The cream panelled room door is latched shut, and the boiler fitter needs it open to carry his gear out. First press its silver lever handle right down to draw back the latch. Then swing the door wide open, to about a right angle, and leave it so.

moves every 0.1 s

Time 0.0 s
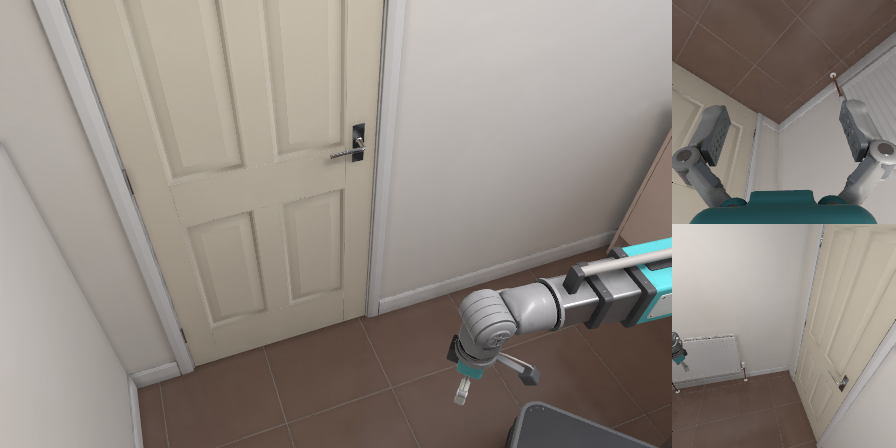C545 R555721371500600501457501410070e580672377

hold
R499500504498501501500
R498500511494503502500
R496499521489506504500
R493496531484510507500
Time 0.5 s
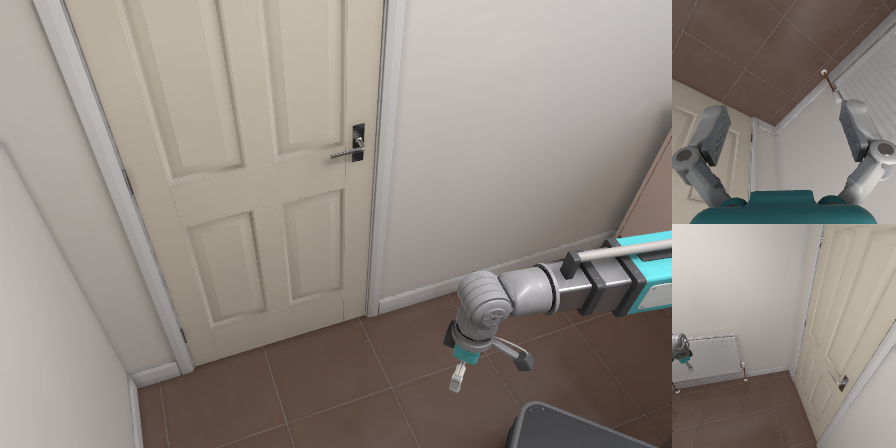C545 R554720378495599489452488413070e581672385

R491493538481512510500
R489489543480514513500
R487485546480516514500
R485481549481517516500
R483477552482519518500
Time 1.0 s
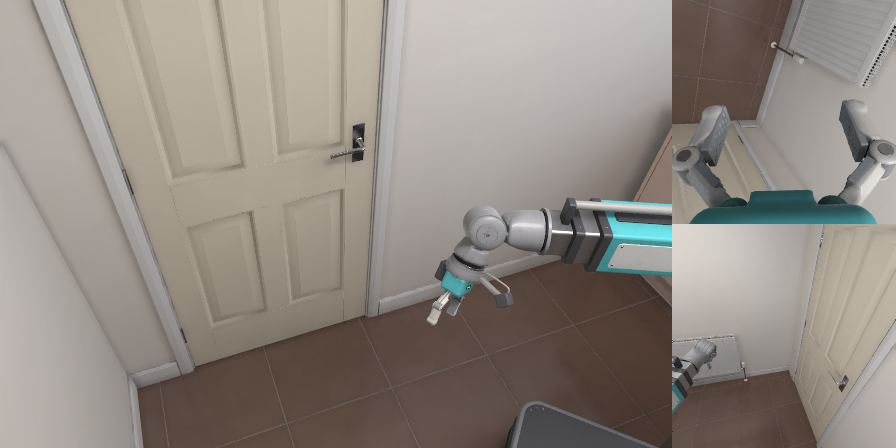C545 R546713403463583459439445443070e589672417

R481473554483520519500
R481470557484520519500
R482468559485521520500
R484467560486521520500
R487466560488521520500
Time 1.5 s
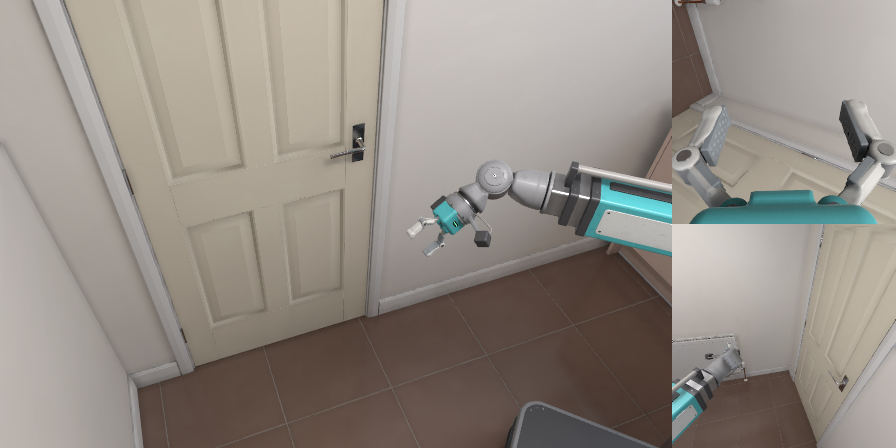C545 R538698432425553460450415482070e598672443

R489466560489522520500
R492467561490523519500
R494469563491524518500
R496471564493525516500
R495475565494525515500
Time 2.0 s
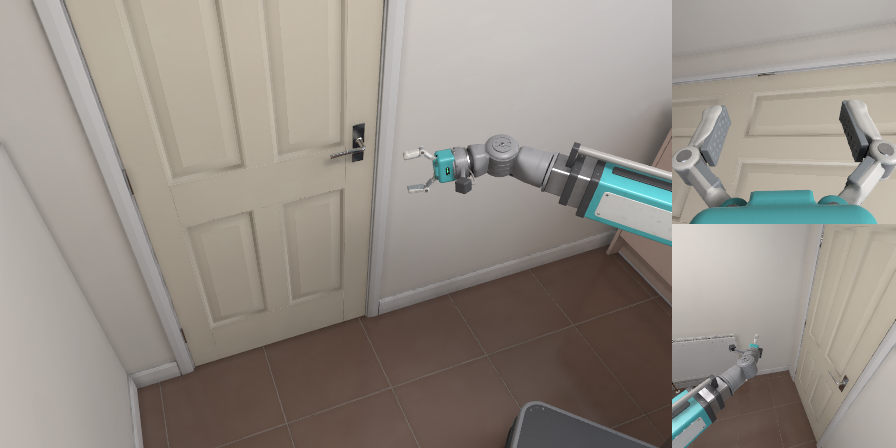C545 R534681467402518492481403515070e604672458

R493479566495524512500
R491484567496524510500
R490488568498524507500
R489492568500523505500
R488495568501523503500
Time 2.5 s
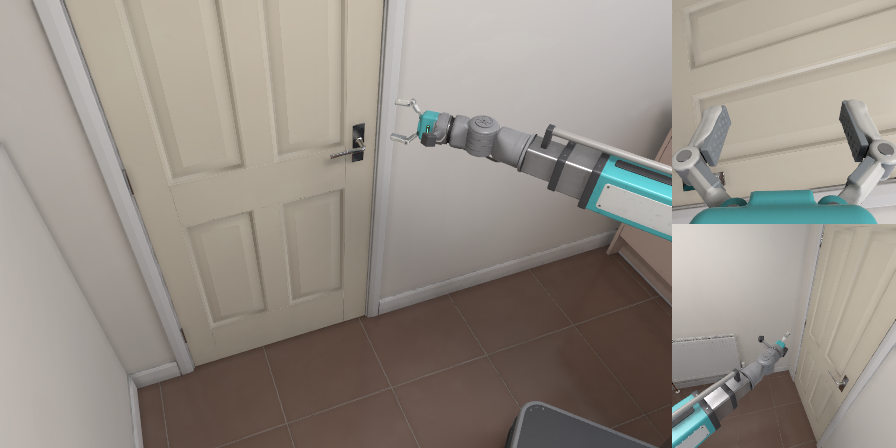C545 R529672509408501539508403522070e596672473

R488498563502521501500
R489499550502517499500
R491499539503514499500
R492499535503512498500
R491500544503514497500
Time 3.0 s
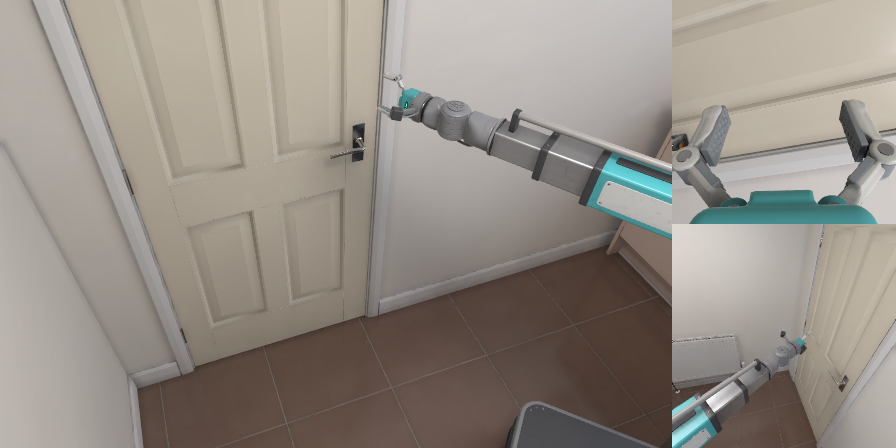C545 R524672535423500564512402515070e583672487

R490501558503519496500
R488500566504522496500
R488500567504522495500
R490500563503520495500
R491499557502518496500
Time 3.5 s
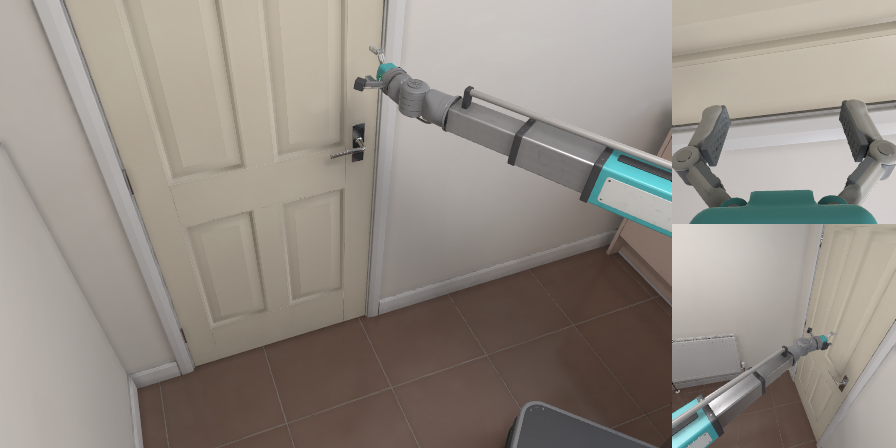C545 R519672571453500588508400505070e563672509

R492499544502515496500
R495499530501510497500
R498499516501506499500
hold
hold
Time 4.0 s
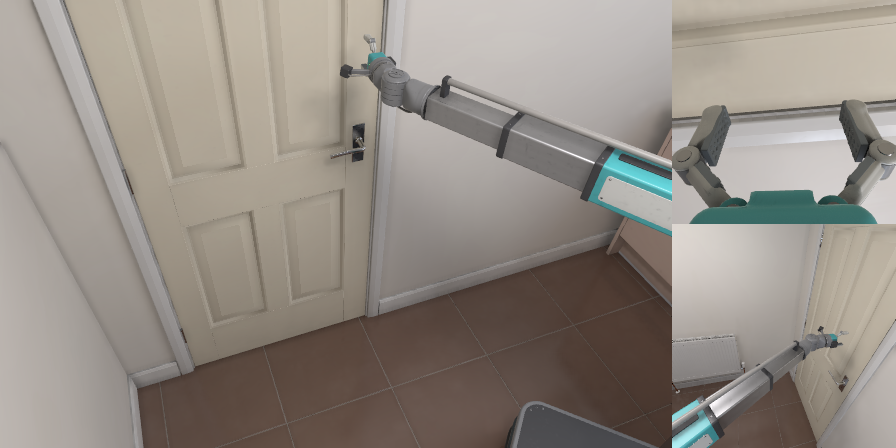C545 R517672582466500594505400502070e553672520

hold
hold
R499501500
R499503500
R500507500e500507500
R501510500e500510500
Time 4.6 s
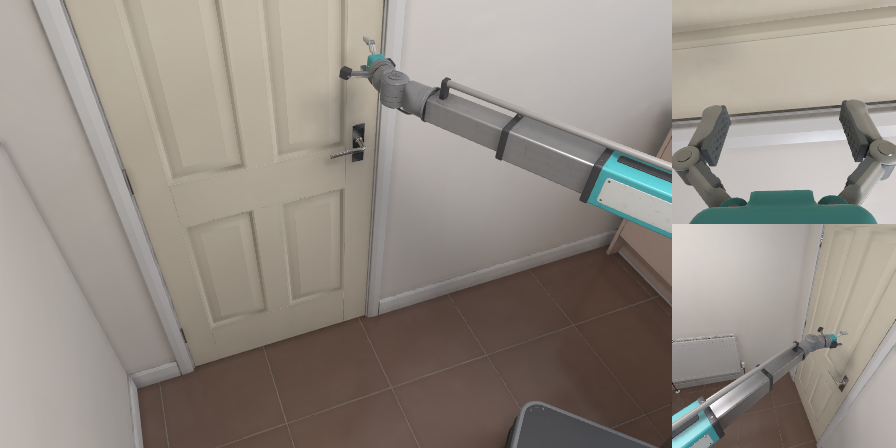C545 R516674582466500594505400502070e553674520

R500514500e500514500
R500517500e500517500
R500520500e500520500
R500523500e500521500
R500526500e500522500
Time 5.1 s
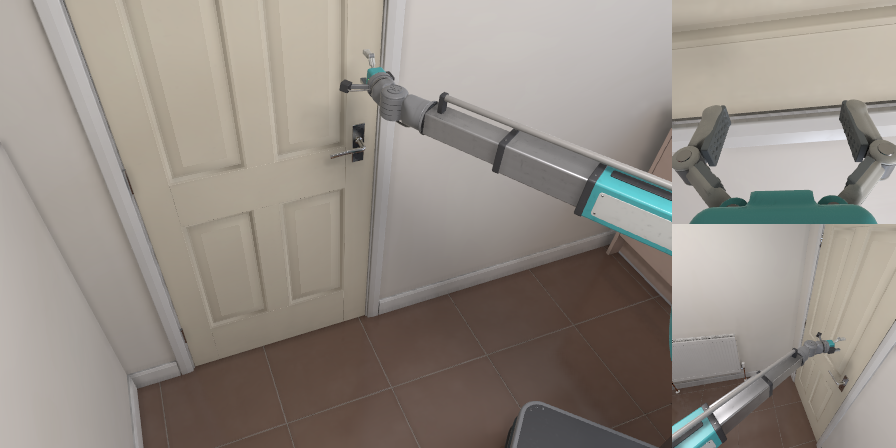C545 R516684582466500594505400502070e553683520

R500529500e500522500
R500527500501500500500e500521500
R500524500e500521500
R500524500e500521500
R501524500e500521500
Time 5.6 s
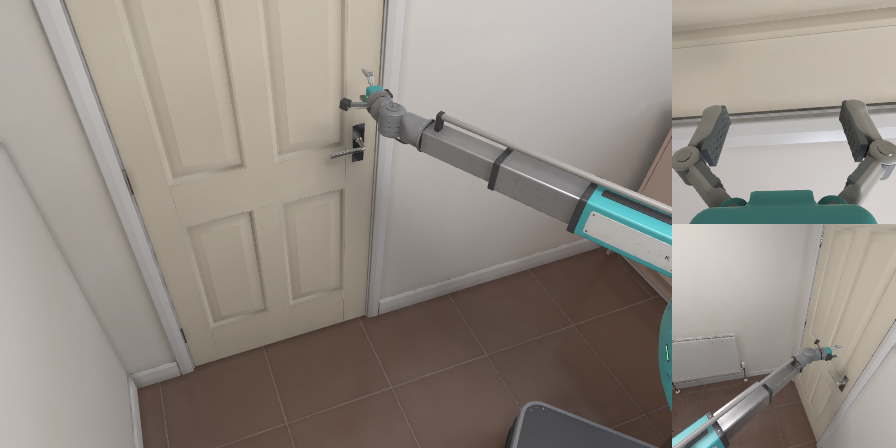C545 R516697582466502594504400503070e552696520

R501525500e500521500
R500525500e500521500
R500525500e500521500
R500525500e500521500
R500525500e500521500
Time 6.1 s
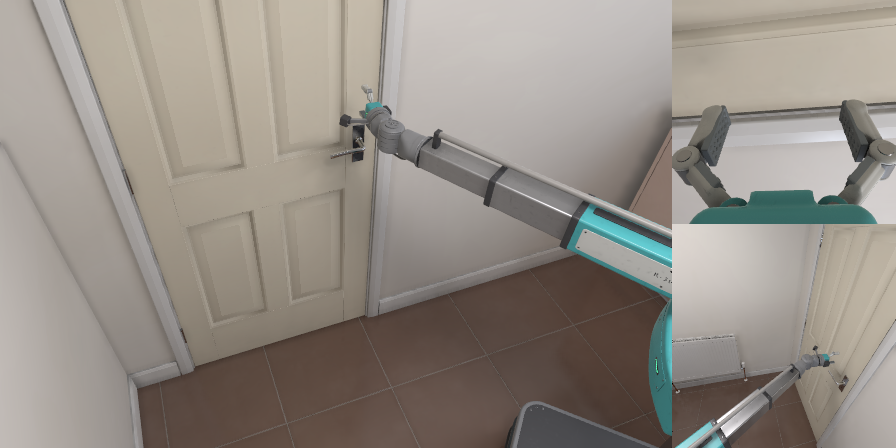C545 R516709582466502594504400504070e553708520

R500525500e500521500
R500523500e500521500
R500524500e500521500
R500525500e500521500
R500525500e500521500
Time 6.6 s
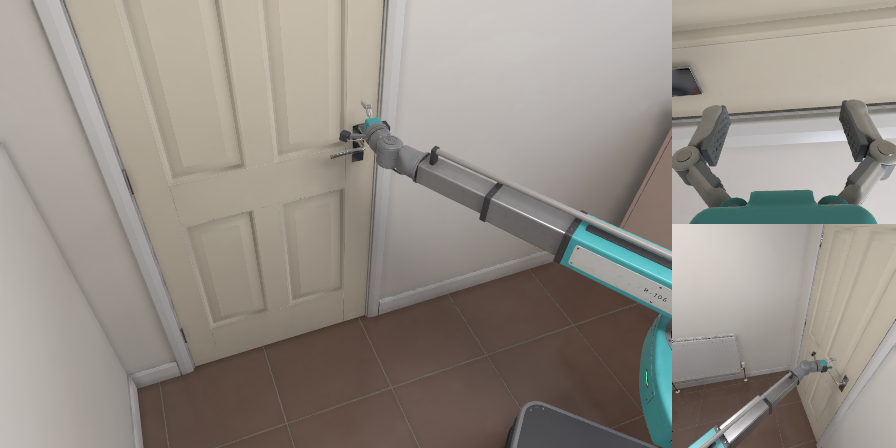C545 R516722582466502594504400504070e552721520

R500525500e500521500
R501524500e500521500
R501524500e500521500
R500524500e500521500
R500524500e500521500
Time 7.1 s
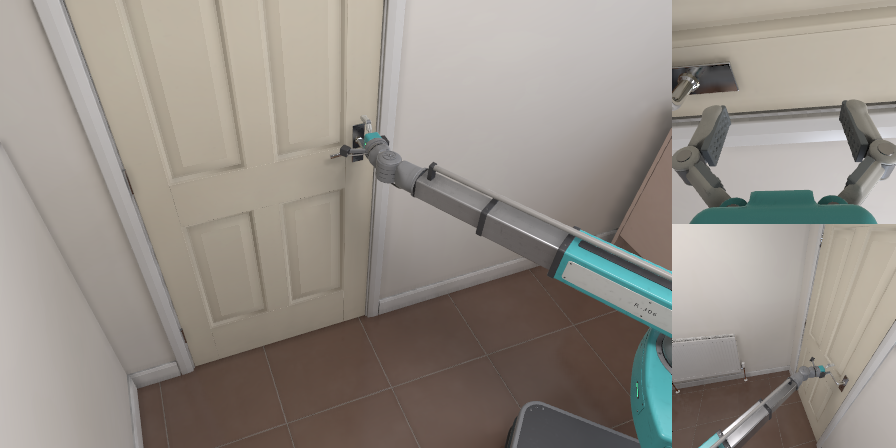C545 R516734582466502594504400503070e553733520

R500525499e500521500
R500525499e500521500
R500525500e500521500
R500524500e500521500
R500524500e500521500
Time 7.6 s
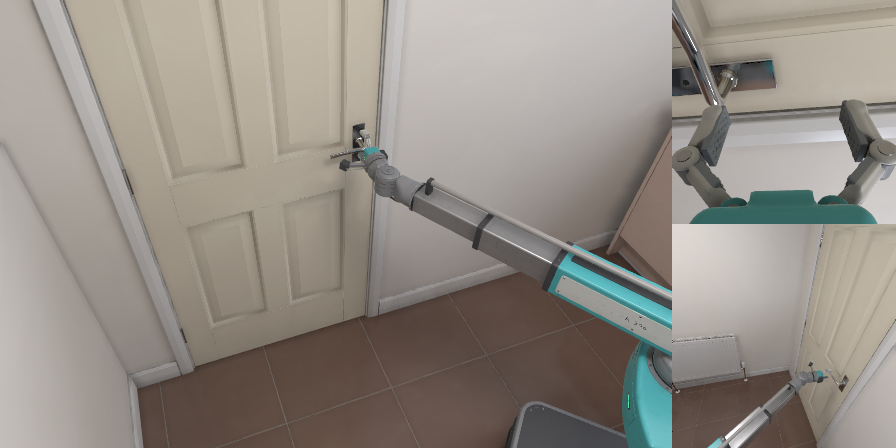C545 R516747582466502594504400504070e553746520

R500524500e500521500
R500524500e500521500
R500524500e500521500
R500522500e500521500
R500519500e500521500
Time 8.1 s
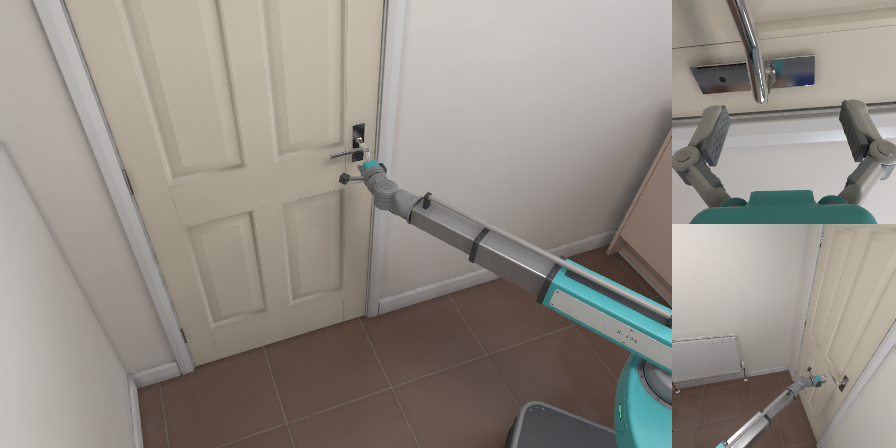C545 R516759582466501594505400503070e552758520

R501516500e500518500
R501511500e500512500
R500506500e500507500
R500503500e500503500
hold
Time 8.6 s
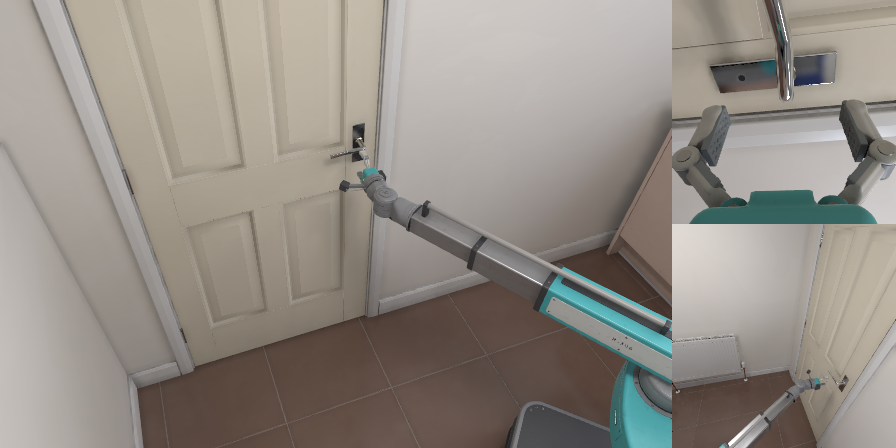C545 R516765582466500594505400502070e553765520

hold
R500500500
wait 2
R498500505500500500486
R495500512500500500469
R492500519
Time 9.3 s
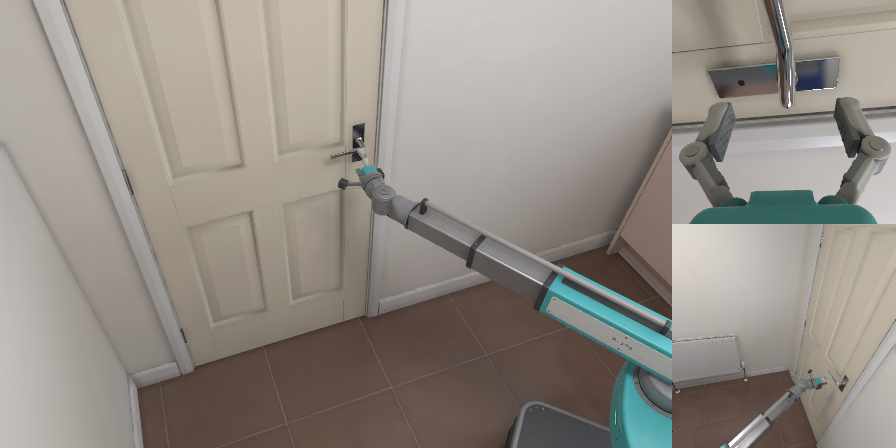C545 R515765586466500594505400502061e551765522

R490500523
R490500524
R491500523
R493500519
R495500513500500500461
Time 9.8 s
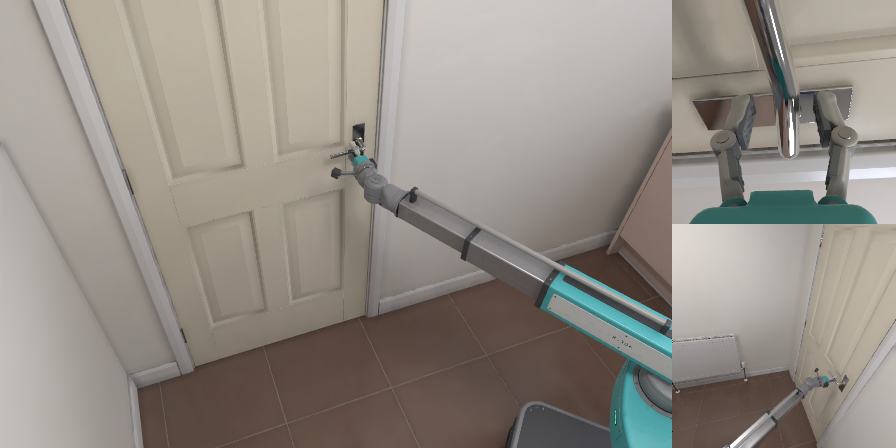C545 R510765598466500594505400502039e546765534

R498499506
hold
hold
hold
hold
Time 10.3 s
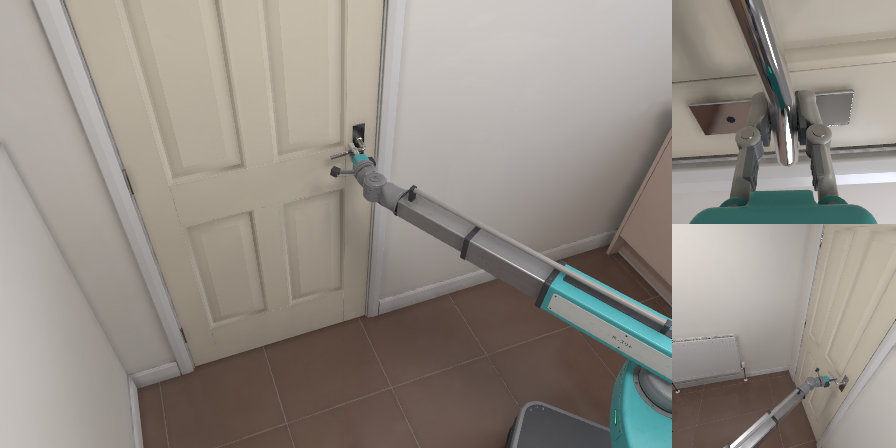C545 R510765598466500594505400502014e545765535

hold
hold
R500501500500500499500
R500503500500500494500
R500505500501500488500
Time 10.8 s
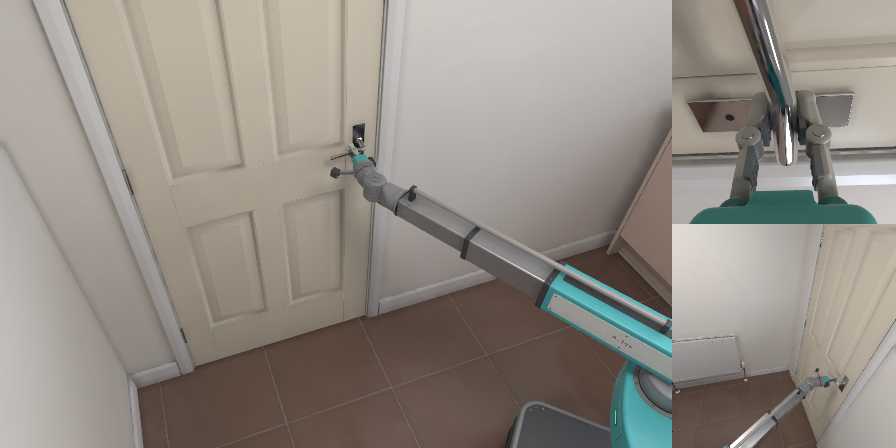C545 R510765598466501594498400501014e545765535

R500508500502499482500
R501509500502499477500
R502510501503498475500
R503510501503498475500
R503509501503498476500
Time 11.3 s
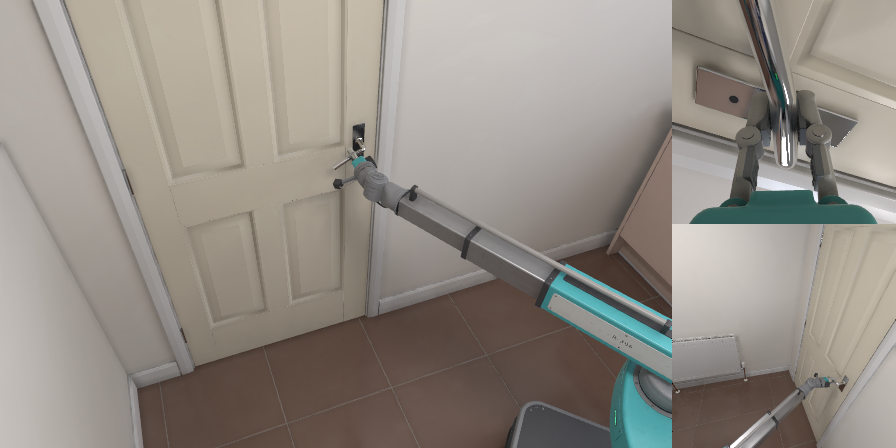C545 R511770599466510593457410494014e546765536

R504509501503498478500
R503507501502498481500
R503505501501498486500
R501503501501498492500
hold
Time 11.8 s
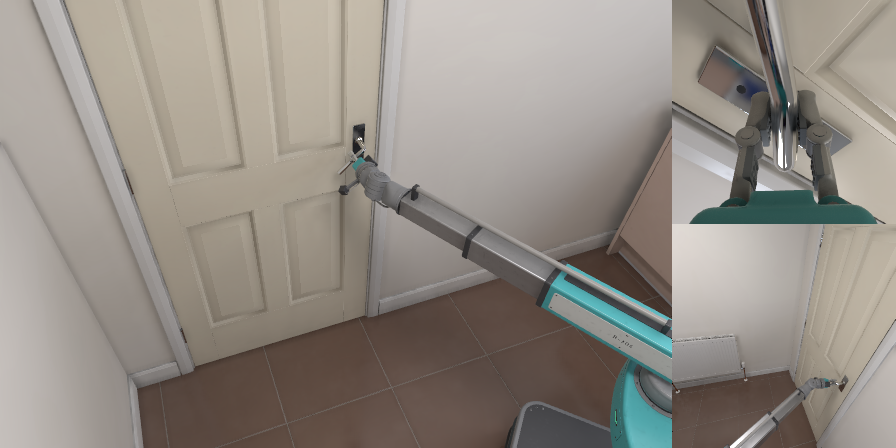C545 R512772599466515593437423489015e547765536

hold
R502502495
R504502487500500499500
R507502477
R508502470500501500500
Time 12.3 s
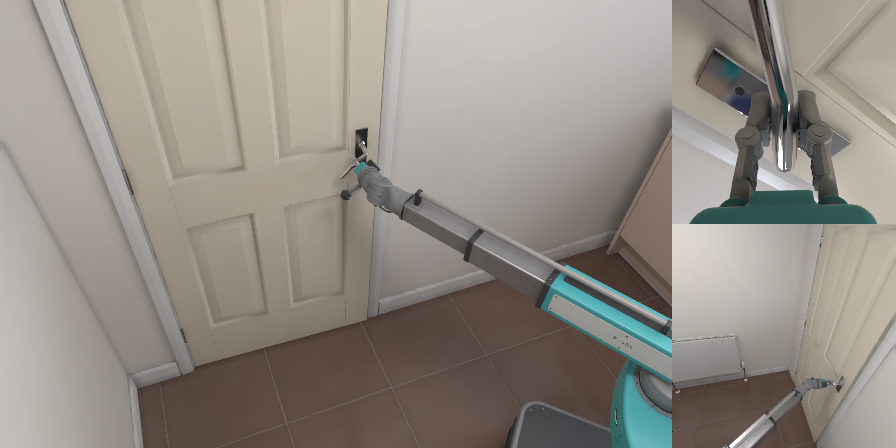C545 R514772591466515593437423490015e548765531

R508502461500502501500
R508501454500501503500
R506499446499502508500
R504496442498503514500
R501493440497503521500
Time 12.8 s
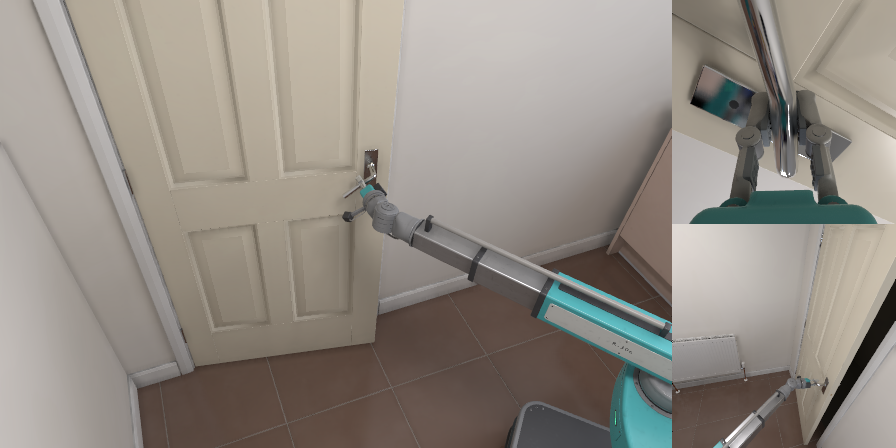C545 R517771563469512594450414494014e553765506

R499492441497504525500
R497491441497504527500
R496490442497503527500
R494491441497502525500
R493492441498501522500
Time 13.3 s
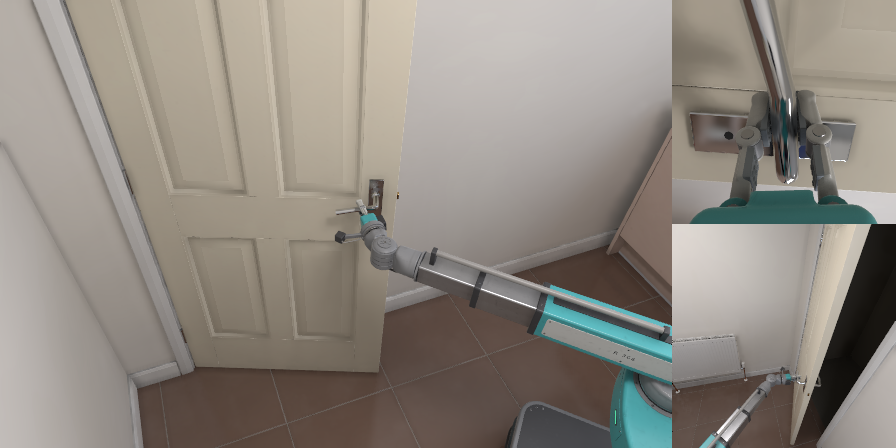C545 R514766531471503596492400501014e551765476

R491494441499501516500
R490497441499501511500
R487498441499501507500
R485499442
R483500443500501502500
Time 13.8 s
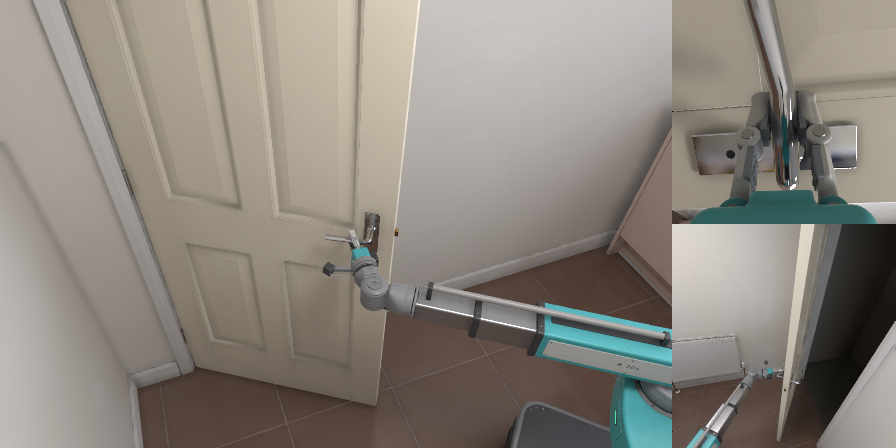C545 R507765499473500596504400502014e545765447

R480500443
R478500443500500502500
R476500444500500503500
R474500446500501503500
R471500447
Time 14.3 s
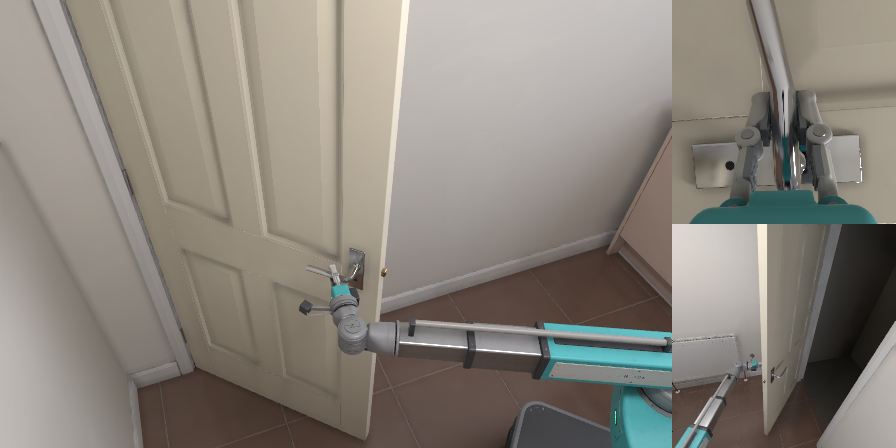C545 R495765472476501597505400502015e532765421

R469500447500501502500
R466500448
R464500449500500503500
R463499452500500503500
R464499456500501503500
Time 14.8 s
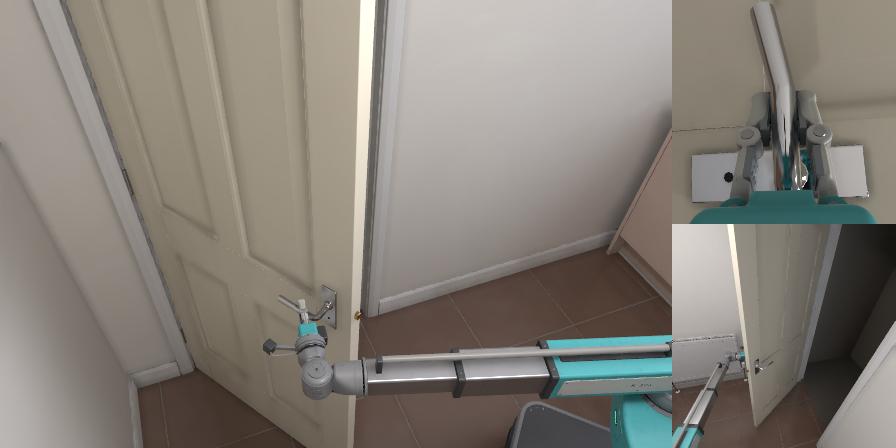C545 R475765442478501598506400502015e513765397

R467499461
R472499469
R477499475500500503500
R483499482
R488499487
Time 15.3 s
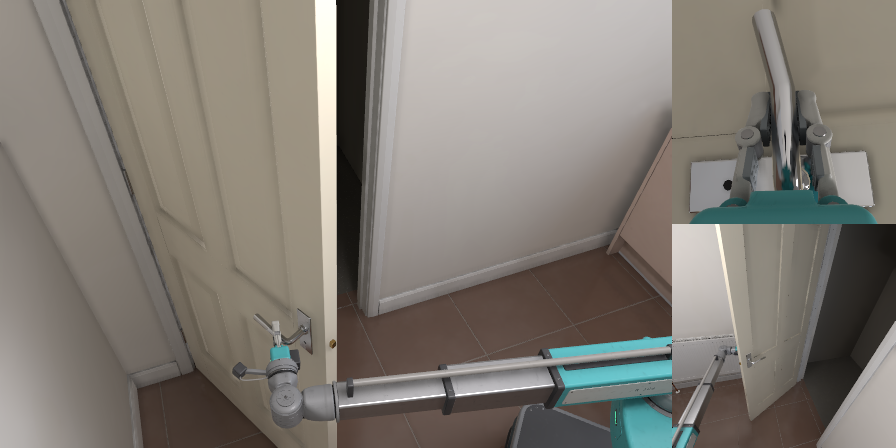C545 R462765429480501598507400503015e497765384

R495499493
hold
hold
R499500500500500500500
hold
